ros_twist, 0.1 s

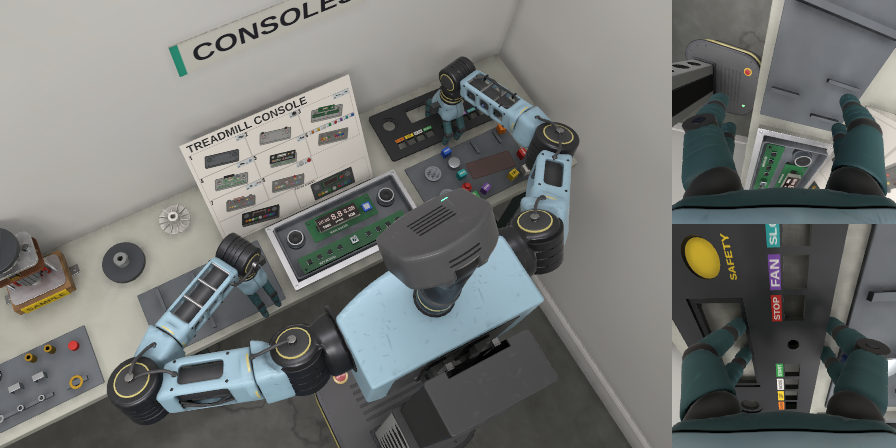R 542 -389 15, 1 0 -100, -100 3 -1, 78, tips 19 -46 131, 19 48 131, -19 49 131, -19 -45 131. L 326 255 94, 0 0 -100, 96 28 0, 112, tips 19 66 131, 19 -66 131, -19 -66 131, -19 66 131. Base. Camera -118 263 1435, 34 -17 -92, -45 -89 0

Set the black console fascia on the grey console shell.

right_twist: {linear: {x: 0.000, y: -0.009, z: 0.135}, angular: {x: 0.00, y: 0.00, z: 0.00}}
right_gripper: {position: 0.063}
right_thumb: {thumb_x: 0.000, thumb_y: 0.000, thumb_z: 0.000}
right_index: {index_x: 0.000, index_y: 0.000, index_z: 0.000}
right_middle: {middle_x: 0.000, middle_y: -0.010, middle_z: 0.000}
right_ring: {ring_x: 0.000, ring_y: 0.000, ring_z: 0.000}
left_twist: {linear: {x: 0.000, y: 0.000, z: 0.000}, angular: {x: 0.00, y: 0.00, z: 0.00}}
left_gripper: {position: 0.112}
left_thumb: {thumb_x: 0.000, thumb_y: 0.000, thumb_z: 0.000}
left_index: {index_x: 0.000, index_y: 0.000, index_z: 0.000}
left_middle: {middle_x: 0.000, middle_y: 0.000, middle_z: 0.000}
left_ring: {ring_x: 0.000, ring_y: 0.000, ring_z: 0.000}
cmd_vel: {linear: {x: 0.000, y: 0.000}, angular: {z: 0.00}}
